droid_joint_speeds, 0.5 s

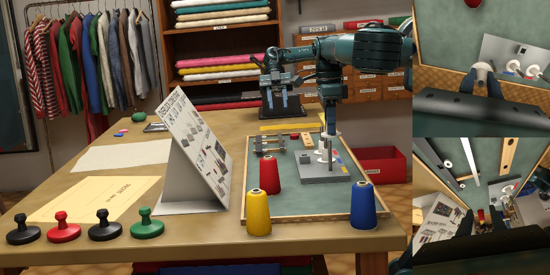R joints 82 63 -82 82 -51 78 -76, 494 -271 155, -2 70 -71, -100 -1 1, 36. L joints 101 32 -94 116 -81 87 -96, 373 80 155, 0 0 -100, 0 -100 0, 25. Torso joints 428. Base. Camera 539 1387 476, 12 -96 -24, -99 -10 -10

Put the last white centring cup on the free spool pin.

[0.00, 0.00, 0.00, 0.00, 0.00, 0.00, 0.00, 0.67, -0.07, -0.25, -0.02, -0.13, -0.06, -0.05, 0.12, 0.81, 0.000, 0.000, 0.000, 0.000]
